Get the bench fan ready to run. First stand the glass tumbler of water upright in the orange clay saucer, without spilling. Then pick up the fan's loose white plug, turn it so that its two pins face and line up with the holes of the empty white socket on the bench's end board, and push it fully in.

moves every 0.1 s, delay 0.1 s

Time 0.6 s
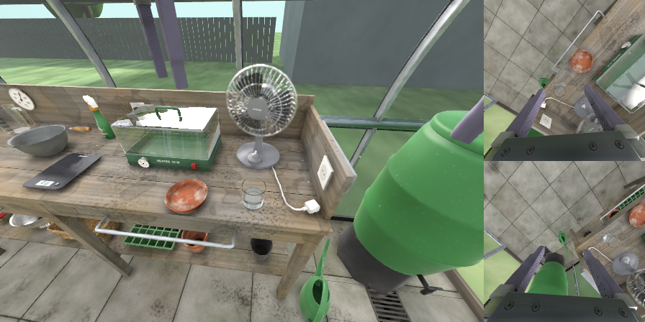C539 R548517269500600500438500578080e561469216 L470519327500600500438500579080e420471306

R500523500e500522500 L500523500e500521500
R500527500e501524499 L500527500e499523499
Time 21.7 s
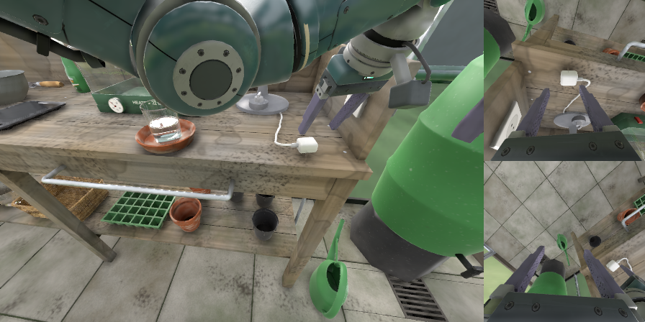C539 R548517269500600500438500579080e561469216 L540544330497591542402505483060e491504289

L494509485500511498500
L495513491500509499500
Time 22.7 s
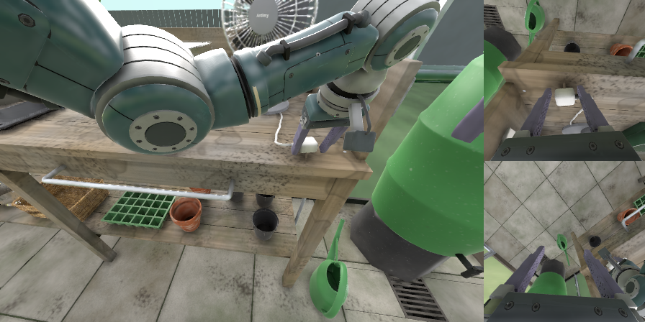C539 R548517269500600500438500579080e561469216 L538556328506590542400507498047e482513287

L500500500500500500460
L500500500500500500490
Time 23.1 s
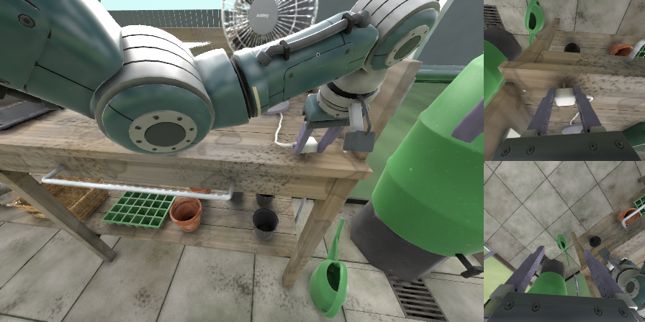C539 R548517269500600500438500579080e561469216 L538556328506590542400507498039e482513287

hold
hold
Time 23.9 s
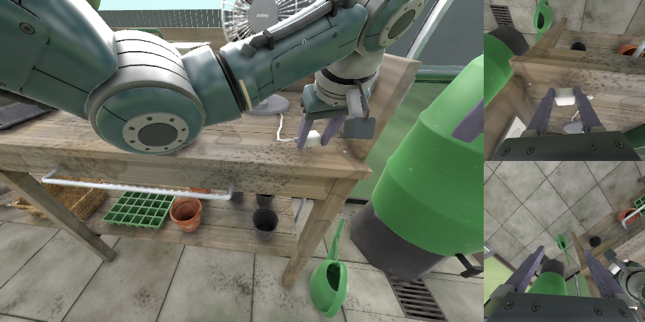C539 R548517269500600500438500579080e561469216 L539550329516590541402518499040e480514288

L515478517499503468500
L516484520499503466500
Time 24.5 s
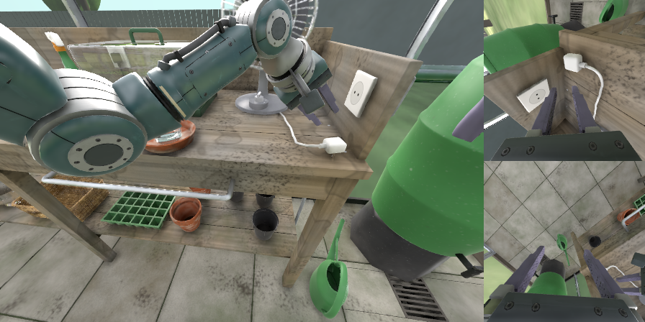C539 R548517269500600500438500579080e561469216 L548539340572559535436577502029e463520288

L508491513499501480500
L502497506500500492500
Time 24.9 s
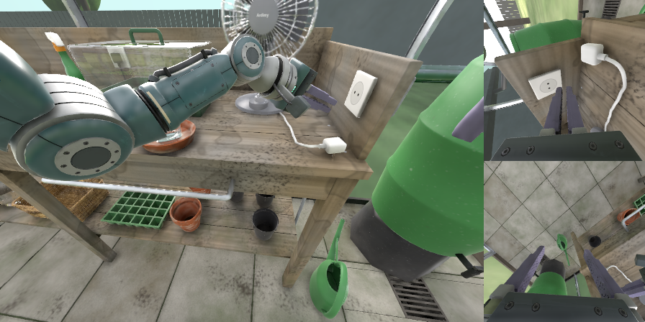C539 R548517269500600500438500579080e561469216 L551536345585540534457590502003e459521288

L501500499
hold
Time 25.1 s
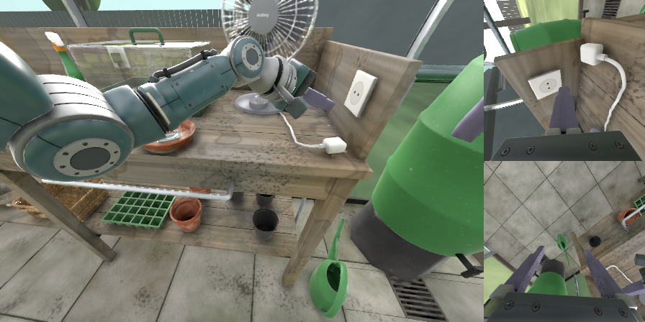C539 R548517269500600500438500579080e561469216 L551536345585540534457590502000e459521288

hold
L501502495500499506540
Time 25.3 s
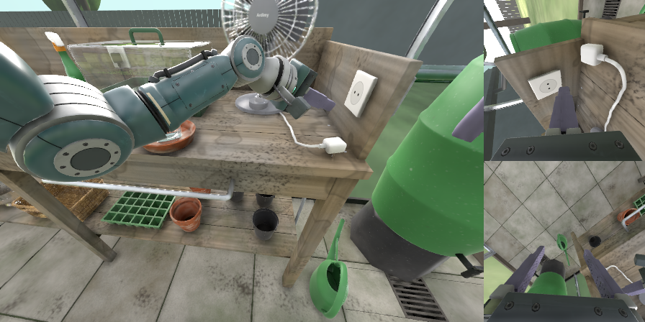C539 R548517269500600500438500579080e561469216 L551536344585540534457590502000e459521288

L502505490500499513540
L503507483500498522540
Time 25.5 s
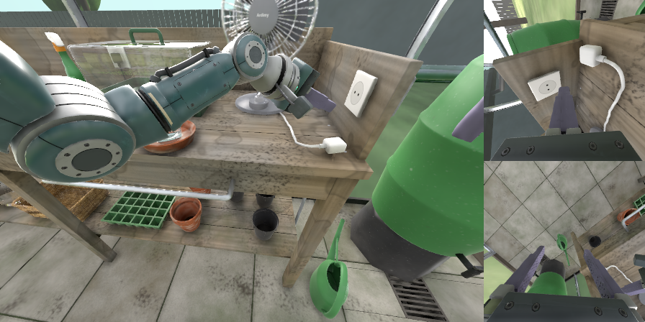C539 R548517269500600500438500579080e561469216 L551537343583545535452588502000e459521287

L503509479499497528540
L503509476499495533540
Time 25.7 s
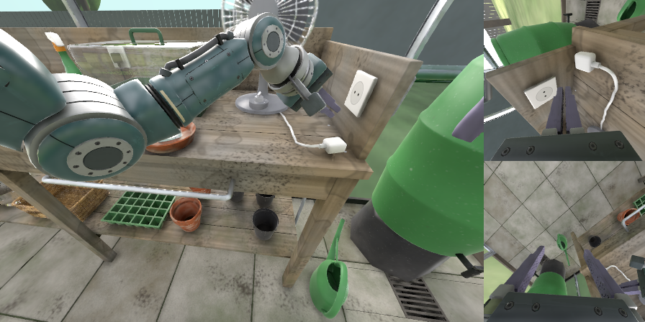C539 R548517269500600500438500579080e561469216 L552538339574558535438579501008e463520287

L502509475500495535540
L501507475500495535537
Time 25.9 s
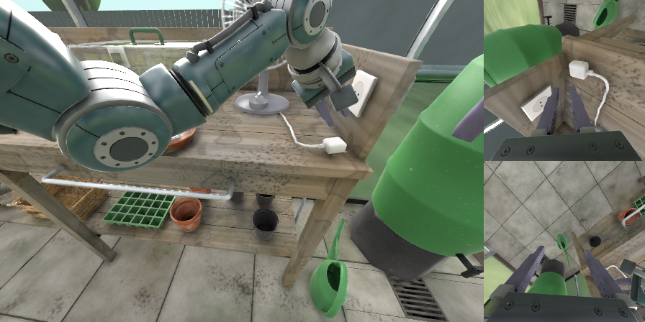C539 R548517269500600500438500579080e561469216 L553540334557573537422562498026e470518288

L499506477500496533500
L499505479499497528500
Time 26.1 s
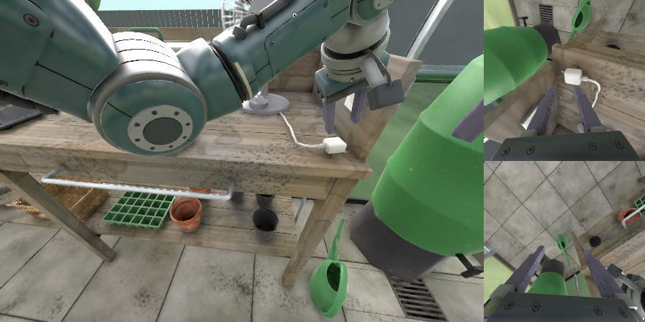C539 R548517269500600500438500579080e561469216 L553541329537584539409542495044e480513288

L499504482499497523500
L499502487500498517500
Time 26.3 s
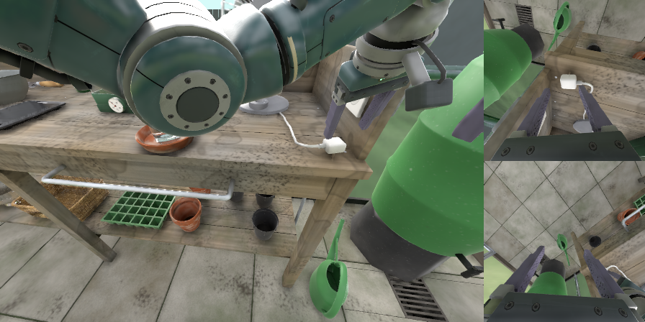C539 R548517269500600500438500579080e561469216 L553542325519590539403524493059e489508287

L500501491500499513500
L500501495
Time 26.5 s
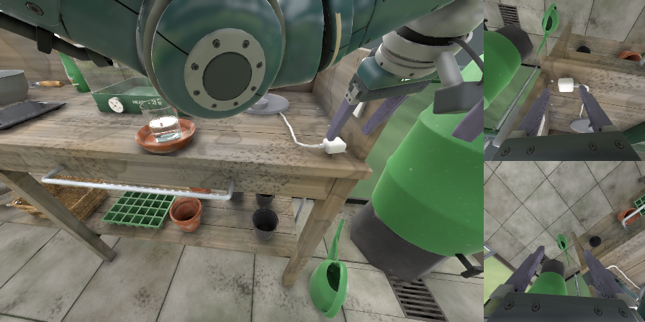C539 R548517269500600500438500579080e561469216 L552543323509591540401513492059e494503285

hold
L499500500500500500500
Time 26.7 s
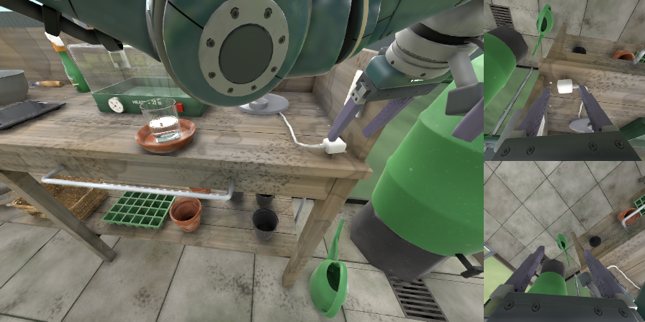C539 R548517269500600500438500579080e561469216 L553543322505592540401509491059e497500284

hold
L500500500
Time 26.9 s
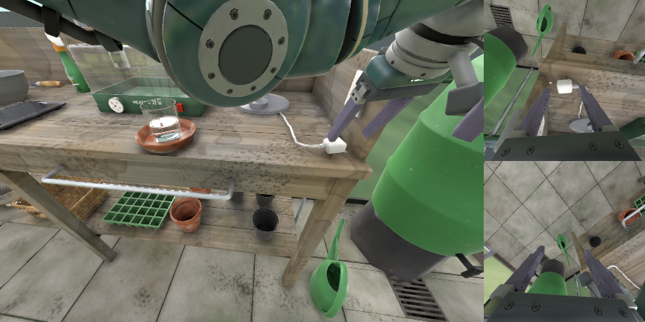C539 R548517269500600500438500579080e561469216 L552543322505592540401509491059e497500284

hold
hold
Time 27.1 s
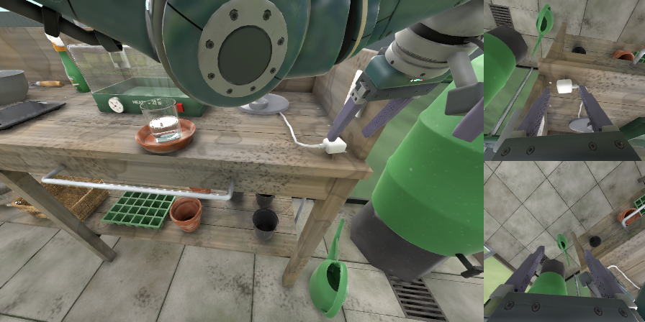C539 R548517269500600500438500579080e561469216 L552543322505592540401509491059e497500284

hold
L501508503
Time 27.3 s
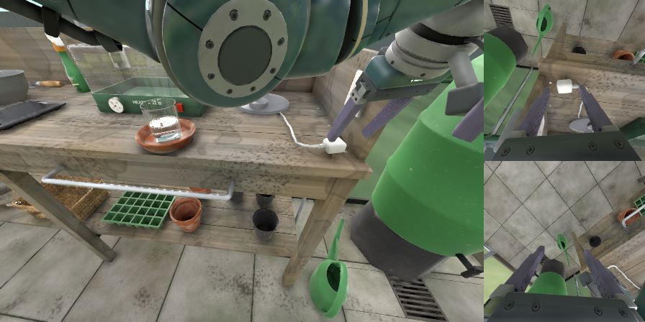C539 R548517269500600500438500579080e561469216 L552543322505592540401509491059e497500284

L502516506
L501520508
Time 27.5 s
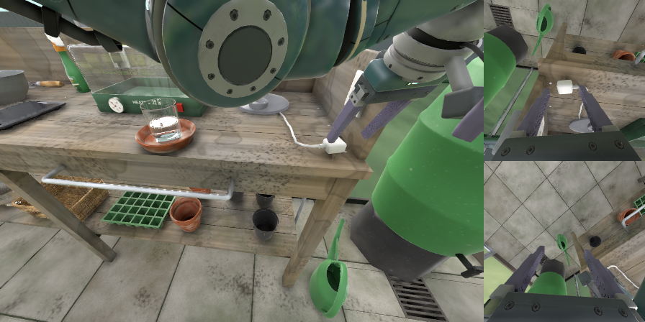C539 R548517269500600500438500579080e561469216 L553545323505592540401509491059e497500284

L501518507499500500500
L501516507
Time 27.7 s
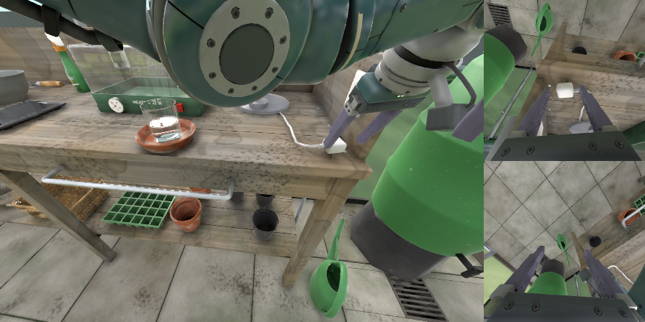C539 R548517269500600500438500579080e561469216 L553549324504592540401509491059e497500284

L501514506500500500460
L501513506500500500460
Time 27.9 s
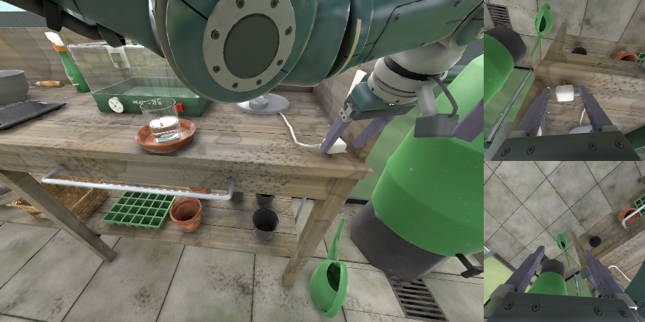C539 R548517269500600500438500579080e561469216 L553552326504592539401508491059e498499284

L500511505500500500460
L500506503500500500460
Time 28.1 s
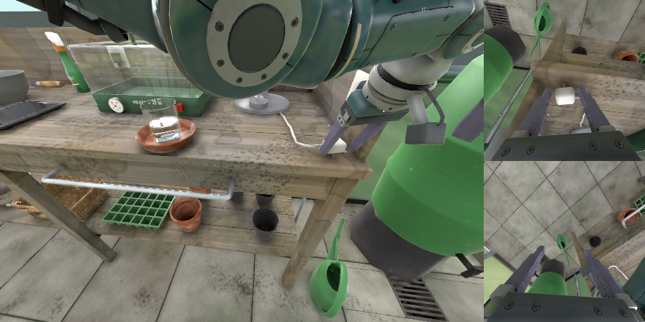C539 R548517269500600500438500579080e561469216 L553555327504592539401508491050e498499284

L500502501500500500460
L500501500500500500490
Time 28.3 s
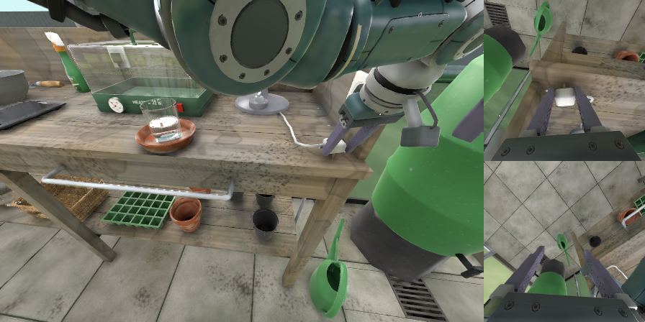C539 R548517269500600500438500579080e561469216 L553555327504592539401508491039e499498284

L500501500500500500490
L500501500500500500490
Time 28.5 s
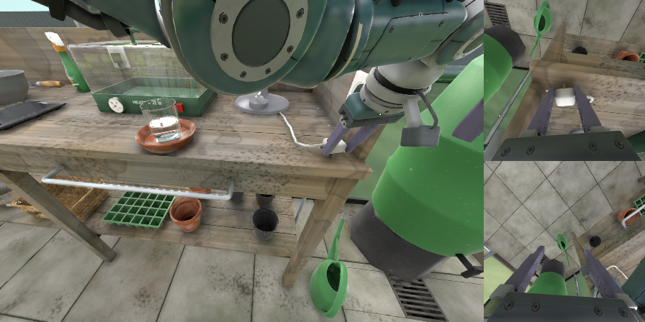C539 R548517269500600500438500579080e561469216 L553555327504592539401508491039e499498284

hold
hold
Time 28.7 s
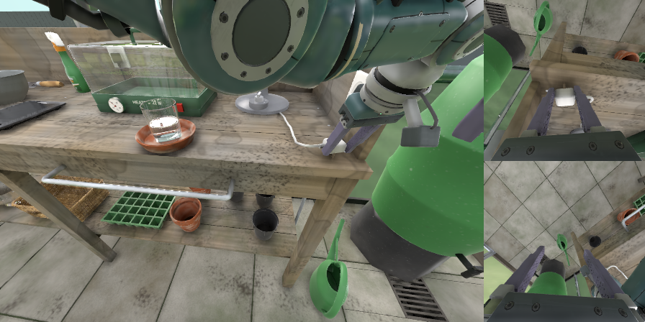C539 R548517269500600500438500579080e561469216 L553555327504592539401508491039e499498284

hold
hold
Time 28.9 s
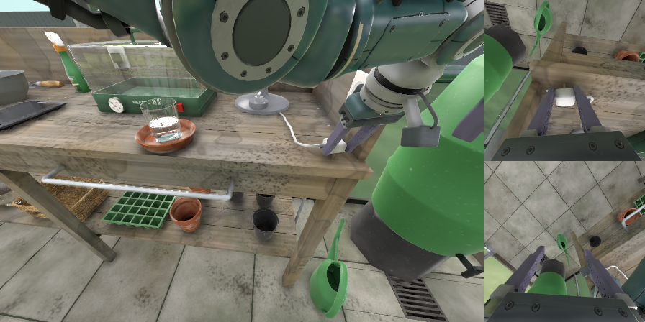C539 R548517269500600500438500579080e561469216 L553555327504592539401508491039e499498284

L499491501500501494500
L497481502500502489500
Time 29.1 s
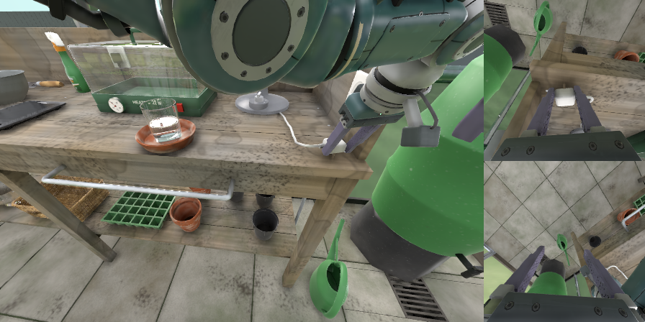C539 R548517269500600500438500579080e561469216 L553555327504592539401509491039e499498284

L495474506500502482500
L497473510500503476500
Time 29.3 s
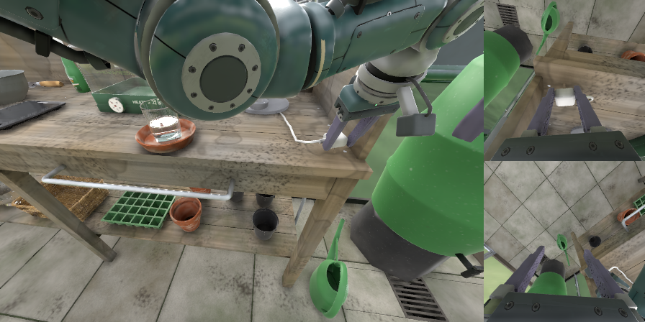C539 R548517269500600500438500579080e561469216 L553551328514591539402519493039e494503286

L499477517500504470500
L502483521500504466500
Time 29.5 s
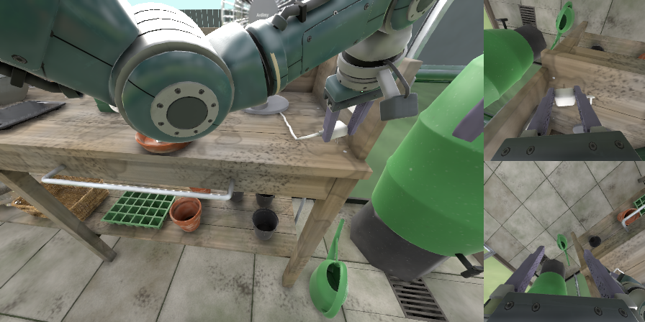C539 R548517269500600500438500579080e561469216 L552545330532587538407536495039e486509288

L503486523500504465500e454521502
L502485524500504464500
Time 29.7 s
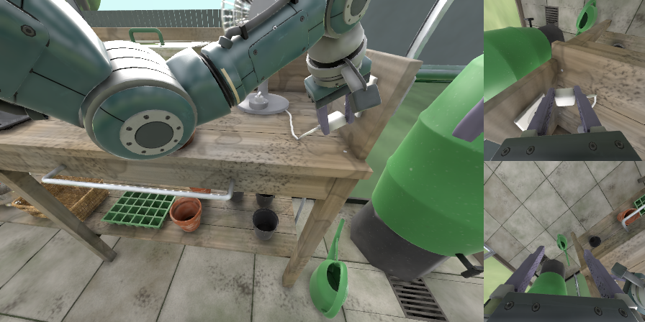C539 R548517269500600500438500579080e561469216 L552543335553577536418557497039e477515289

L501484524500504464500
L501484523500504464500
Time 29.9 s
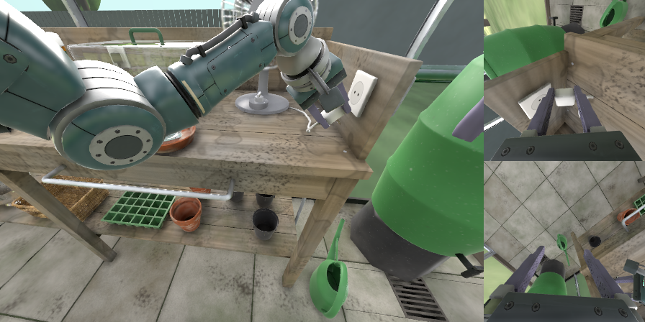C539 R548517269500600500438500579080e561469216 L553540339571561534435576499039e468518289

L501485520500504467500e481503500
L501486519499503470500e498502497
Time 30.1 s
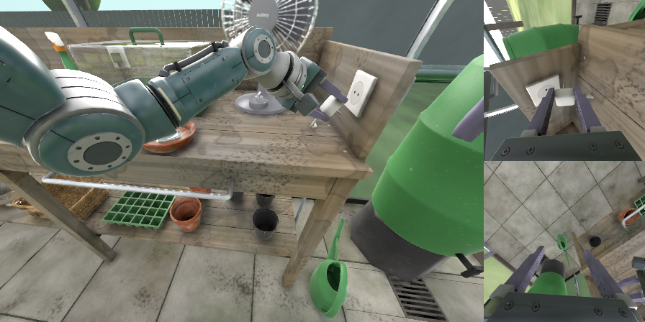C539 R548517269500600500438500579080e561469216 L553537344585542531455589500039e462520289

L502489516499502473500e512502494
L505491511500502476500
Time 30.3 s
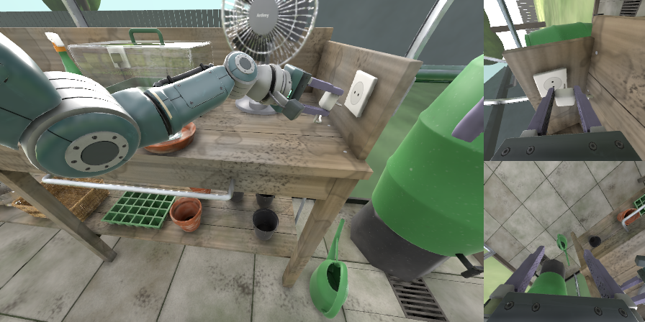C539 R548517269500600500438500579080e561469216 L553534347593525529474597500039e460520288

L505493507501501481500
L504493505501501486500
